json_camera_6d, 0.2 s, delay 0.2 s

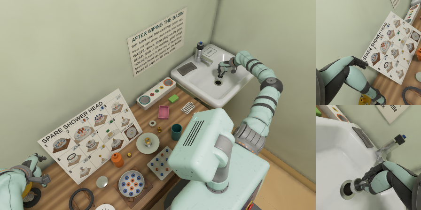R 421 -213 1255, 5 58 81, -68 -57 45, 4, tips 12 28 105, 20 46 105, 5 44 106. L -401 233 662, 3 60 80, 40 72 -56, 81, tips 13 10 103, 18 -89 104, 3 -90 105. Base. Camera 968, -4 -60 -80
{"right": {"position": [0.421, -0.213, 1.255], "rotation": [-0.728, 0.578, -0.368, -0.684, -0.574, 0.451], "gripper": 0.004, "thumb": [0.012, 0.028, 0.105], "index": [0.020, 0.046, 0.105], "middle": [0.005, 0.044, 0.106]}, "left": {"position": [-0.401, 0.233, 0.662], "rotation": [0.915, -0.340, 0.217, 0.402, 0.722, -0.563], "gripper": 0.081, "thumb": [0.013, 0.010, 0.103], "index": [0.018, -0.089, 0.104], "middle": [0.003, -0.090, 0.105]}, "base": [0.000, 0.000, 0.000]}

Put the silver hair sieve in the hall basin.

{"right": {"position": [0.422, -0.207, 1.265], "rotation": [-0.727, 0.582, -0.364, -0.684, -0.573, 0.451], "gripper": 0.000, "thumb": [0.013, 0.035, 0.103], "index": [0.019, 0.042, 0.104], "middle": [0.005, 0.041, 0.104]}, "left": {"position": [-0.400, 0.233, 0.661], "rotation": [0.915, -0.340, 0.217, 0.402, 0.722, -0.563], "gripper": 0.081, "thumb": [0.013, 0.010, 0.103], "index": [0.018, -0.089, 0.104], "middle": [0.003, -0.090, 0.105]}, "base": [0.000, 0.000, 0.000]}
